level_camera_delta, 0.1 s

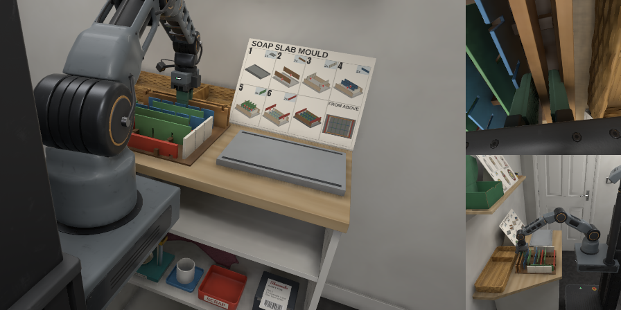R -123 349 1029, 0 100 0, 32 0 95, 16. Base. Camera 415, 5 46 89, 99 -11 0

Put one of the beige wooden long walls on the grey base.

R500500500500500500484 B500500500
